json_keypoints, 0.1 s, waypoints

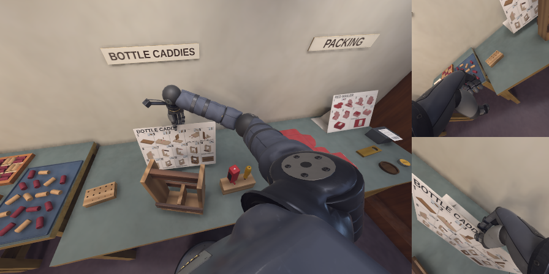R 614 -267 325, -21 12 -97, 87 -43 -25, 0, tips 15 40 124, 21 53 125, 4 52 125, -12 50 122, -28 52 109. L 431 479 314, 0 0 -100, -88 48 0, 38, tips 15 -20 125, 21 -74 125, 4 -73 125, -13 -74 121, -28 -76 109. Base. Head -40 47. Camera 112 -51 814, 52 -44 -73, -64 -76 0
{"right": {"points": [639.9, -281.8, 441.3, 605.5, -262.8, 327.5, 622.9, -271.4, 322.6], "thumb": [15.2, 39.8, 124.0], "index": [20.5, 53.2, 125.4], "middle": [3.8, 52.2, 125.0], "ring": [-12.5, 50.4, 121.7], "little": [-27.6, 52.4, 109.1]}, "left": {"points": [430.7, 479.6, 433.6, 405.4, 493.1, 313.5, 456.2, 465.4, 313.6], "thumb": [14.9, -20.4, 124.7], "index": [21.1, -73.7, 125.1], "middle": [3.6, -72.9, 124.9], "ring": [-12.8, -74.1, 121.4], "little": [-27.7, -76.3, 109.4]}, "base": [0.0, 0.0, 0.000], "head": [-0.701, 0.820]}

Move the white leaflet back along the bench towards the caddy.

{"right": {"points": [651.1, -238.5, 446.6, 615.9, -221.2, 332.8, 633.8, -228.8, 327.9], "thumb": [15.6, 58.7, 116.1], "index": [20.6, 42.8, 121.8], "middle": [4.3, 48.1, 122.7], "ring": [-12.1, 48.6, 120.9], "little": [-26.5, 52.8, 108.5]}, "left": {"points": [430.1, 479.5, 433.8, 405.0, 493.1, 313.7, 455.8, 465.4, 313.9], "thumb": [14.9, -19.7, 124.6], "index": [21.1, -73.9, 126.0], "middle": [3.6, -72.9, 124.8], "little": [-27.8, -76.4, 109.4]}, "base": [0.0, 0.0, -0.001], "head": [-0.692, 0.820]}
